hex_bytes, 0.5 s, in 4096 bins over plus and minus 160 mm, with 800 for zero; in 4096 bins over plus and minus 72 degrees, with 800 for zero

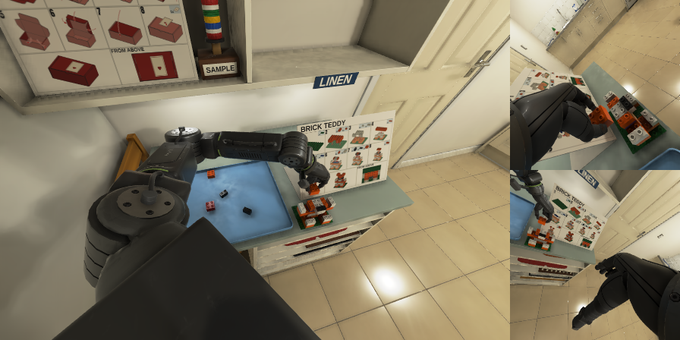R 379 247 -23, 0 100 0, 34 0 94, 81, tips 13 -10 103, 18 89 104, 3 90 105, -11 90 102, -24 88 86. L 192 461 326, 0 100 0, -98 0 -20, 14, tips 13 -21 104, 12 -59 105, 6 -38 52, -9 -35 47, -18 -35 43. Base. Head 43 49. Camera 613, 0 75 66, 100 0 0

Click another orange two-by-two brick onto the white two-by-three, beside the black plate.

7FC7FD8008008008000008008008008008008008008008008008008008008008008A57748998028027FAFE7800800800800800800800800800800800800800800800800800800800800
